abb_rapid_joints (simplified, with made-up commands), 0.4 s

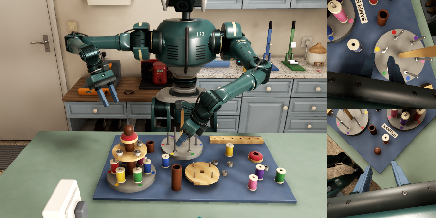R joints 116 91 -114 124 -78 66 -25, 382 -313 190, 27 39 -88, 82 -57 0, 45. L joints 79 12 -89 60 -69 74 -75, 515 -30 89, -23 -44 -87, -88 47 0, 30. Torso joints 467. Base. Camera 1435 -66 643, -91 -3 -42, -3 100 -1
T_ROB_R: MoveAbsJ [116.1,91.5,-113.6,123.9,-77.6,66.4,-24.5], v10, fine, tool0;
T_ROB_R: g_MoveTo 45.4;
T_ROB_L: MoveAbsJ [79.4,11.8,-89.4,60.0,-69.0,74.0,-75.4], v10, fine, tool0;
T_ROB_L: g_MoveTo 30.1;
Set_torso [467.4];
Set_base [0.0,0.0,0.0];

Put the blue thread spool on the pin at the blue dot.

T_ROB_L: MoveAbsJ [80.1,11.4,-89.7,58.3,-70.9,67.5,-62.2], v100, fine, tool0;
T_ROB_L: g_MoveTo 42.6;
Set_base [-0.1,-0.1,0.0];
